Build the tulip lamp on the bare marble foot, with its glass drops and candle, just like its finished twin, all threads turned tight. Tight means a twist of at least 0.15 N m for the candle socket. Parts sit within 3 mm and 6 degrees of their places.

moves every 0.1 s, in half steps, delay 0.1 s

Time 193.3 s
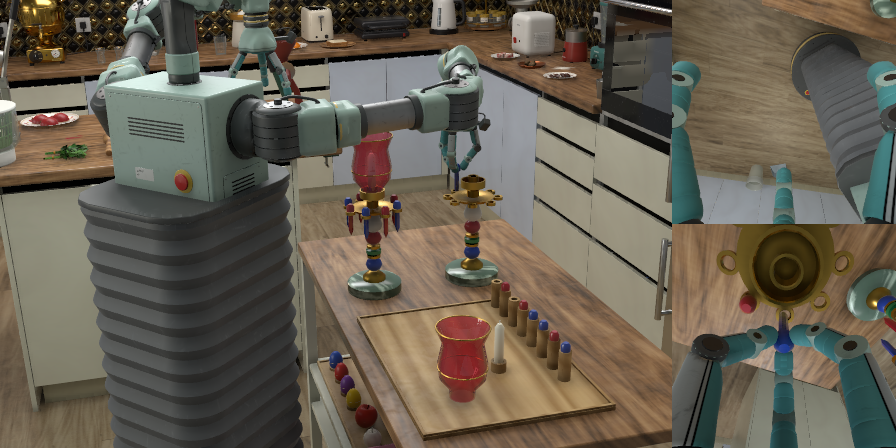C519 R565650763499600500401499489013t500485646i513507646m487507646e554597693 L449605794500600500583500444142t500582647i571459647m429459647e382562808

R497552496
R499534497
R498516499
hold
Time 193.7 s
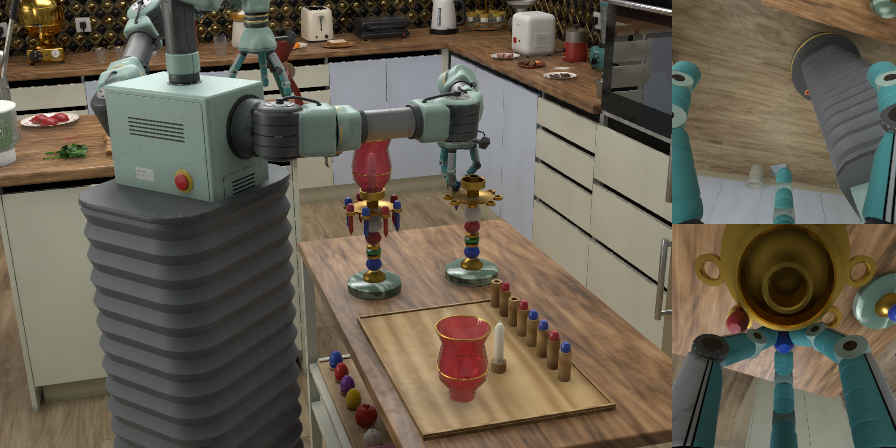C519 R565660763499600500401499489013t500485646i513507646m487507646e554603693 L449605794500600500583500444142t500582647i571459647m429459647e382562808

hold
hold
Rt500506497i490496495m508495496
R496494498t500502499i497499499m503498499
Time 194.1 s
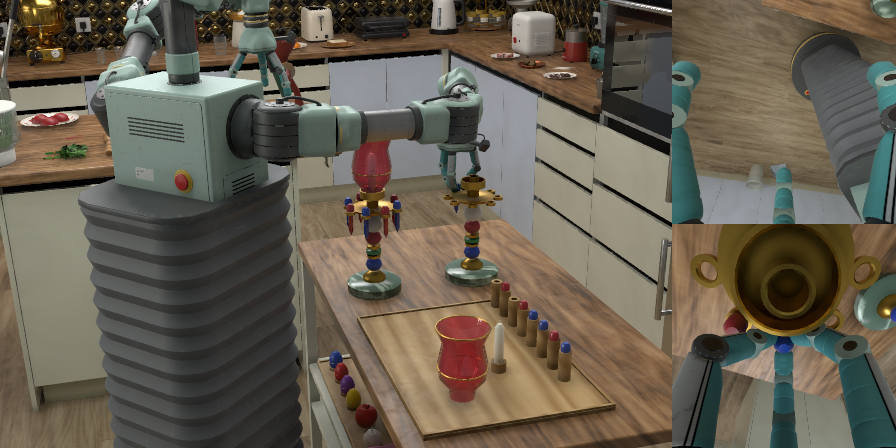C519 R565661763499600500401499489013t500485646i513507646m487507646e554604693 L449605794500600500583500444142t500582647i571459647m429459647e382562808

R496490498t500499500i501500500m499500500
R497480496t500498500i502501500m498501500
R497458496t500497500i503501500m498502500
R499432493t500497500m498502500
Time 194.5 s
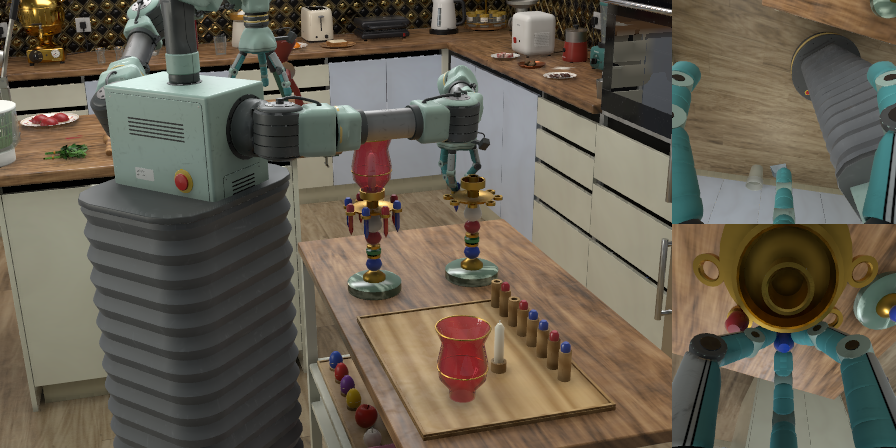C519 R565659763500600500401500489018t500483646i515508647m485508647e554602692 L449605794500600500583500444142t500582647i571459647m429459647e382562808

R501408480t500498500i503502500m498502500
R505396462500498500500m498501500
R512406435
R519428411500496500500t500499501
